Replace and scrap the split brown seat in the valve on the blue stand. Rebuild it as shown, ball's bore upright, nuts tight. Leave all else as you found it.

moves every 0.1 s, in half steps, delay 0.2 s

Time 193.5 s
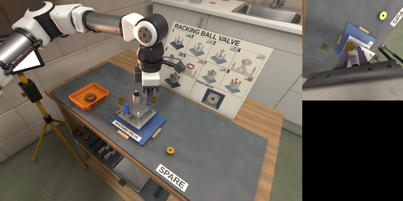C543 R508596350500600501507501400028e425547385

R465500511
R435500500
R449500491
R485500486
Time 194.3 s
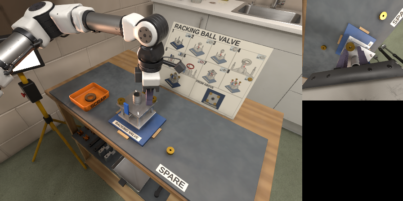C543 R508596350500600501507501400028e425547385

R469500510e468510514
R435500500
R440500491
R477500487
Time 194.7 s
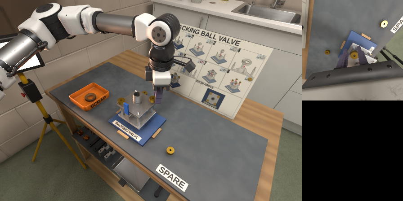C543 R511597351501600500507500400028e425548386

R515502492
R534502504
R529500507
hold
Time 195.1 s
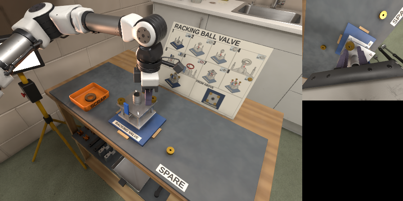C543 R506597350500600500507500400028e424548386

R501500501
hold
R500500500500500500473
hold
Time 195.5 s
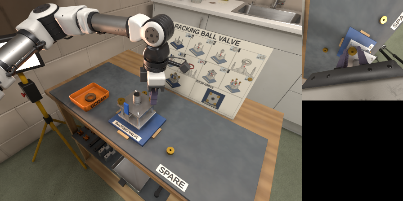C543 R510597351500600500507500400027e427548385

hold
hold
hold
hold
R501500499500504500500
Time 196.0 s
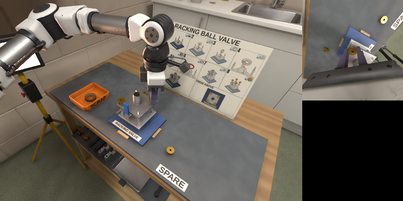C543 R510597351500600500507500400024e427548385

R501500499500528500500
R501500499500556500500
R500500500500570500500
R499500499500572500500
R499500499500574500500
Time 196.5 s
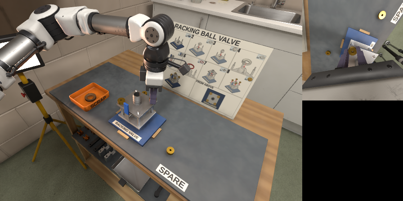C543 R510597351500600501481501402023e427550385

R500500500500482500500
hold
hold
hold
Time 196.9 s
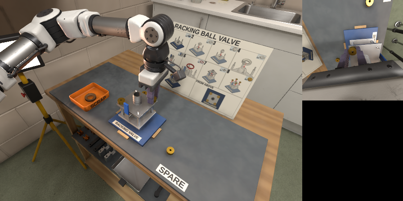C543 R510597351500600501459501409023e427551385

hold
R500500500500498500514
R500500500500498500509
hold
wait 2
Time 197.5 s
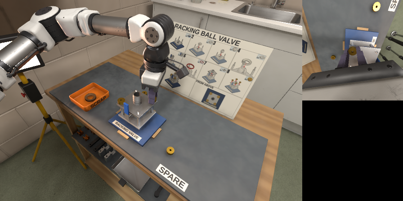C543 R510597351500600501469501405023e427550385

hold
R500496500
R501480499500502500500
R504468493500504500500
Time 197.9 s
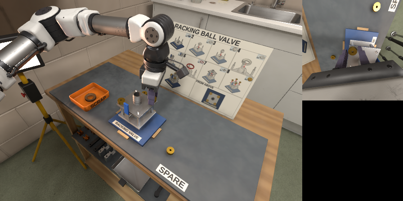C543 R510596351500600501470501405032e427550385

R510468477500508500500
R518478460500512500500
R529492440500516500500
R537508425499518501500
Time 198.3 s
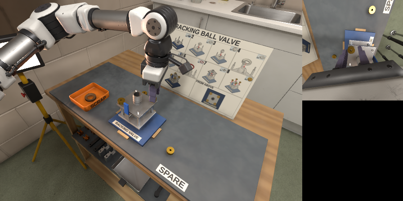C543 R512590346500600501465501406032e431547383

R541526418499522501500
R541542418500522500500
R535558424499522499500
R530570435499522499500
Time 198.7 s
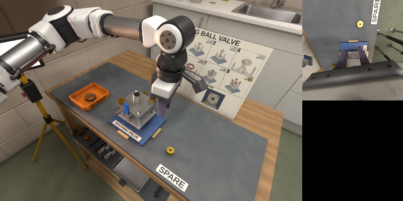C543 R520595330499600500451500413032e444548377

R524576451500522500500
R517576464500520500500
R509566478499516499500
R503550491499510499500
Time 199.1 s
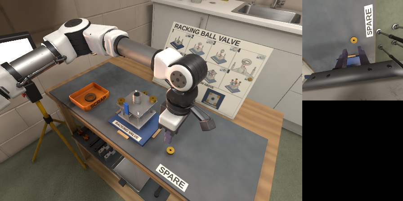C543 R525610319499600500438500421032e453556373

R500526497
R500508500500502500500
hold
hold
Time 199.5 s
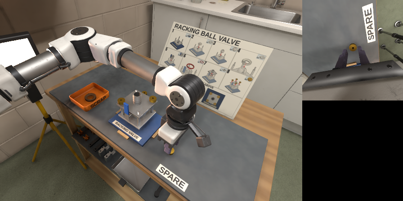C543 R526617317500600500434500425032e454559373

R500512500
R500524500
R500528500
R500522500
